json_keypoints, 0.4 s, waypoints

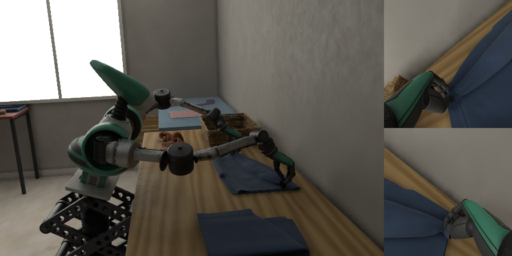R 797 -180 816, 1 -1 -100, 100 5 1, 0, tips 15 49 121, 18 60 127, 3 55 124, -12 50 121, -28 52 109. L 662 227 818, 0 1 -100, -100 -5 0, 1, tips 16 -42 122, 19 -60 126, 4 -58 125, -12 -53 122, -27 -55 109. Base. Camera 390 -1555 1393, 3 97 -24, 100 -4 -4
{"right": {"points": [796.5, -179.2, 936.1, 787.4, -180.5, 816.0, 807.4, -179.4, 816.1], "thumb": [15.2, 48.9, 121.1], "index": [17.5, 60.3, 126.6], "middle": [2.5, 54.7, 124.4], "ring": [-12.4, 49.8, 121.2], "little": [-27.6, 52.3, 109.2]}, "left": {"points": [662.2, 225.9, 938.0, 651.7, 226.0, 818.0, 673.1, 227.1, 818.0], "thumb": [16.1, -42.4, 122.3], "index": [18.9, -59.9, 125.8], "middle": [4.0, -57.6, 124.7], "ring": [-12.5, -53.0, 122.1], "little": [-27.3, -54.5, 109.2]}, "base": [0.0, 0.0, 0.000]}

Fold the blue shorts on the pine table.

{"right": {"points": [785.5, -179.7, 928.9, 776.4, -181.0, 808.8, 796.4, -179.9, 809.0], "thumb": [19.0, 71.0, 108.4], "index": [20.1, 37.9, 117.2], "middle": [4.5, 47.9, 121.1], "ring": [-12.4, 49.8, 121.3], "little": [-27.5, 52.2, 109.3]}, "left": {"points": [652.0, 225.6, 931.4, 642.0, 225.7, 811.4, 662.0, 226.8, 811.4], "thumb": [19.0, -68.7, 108.7], "index": [19.8, -40.0, 117.9], "middle": [4.3, -50.1, 121.5], "ring": [-12.4, -53.6, 122.0], "little": [-27.2, -54.5, 109.2]}, "base": [0.1, 0.0, 0.000]}
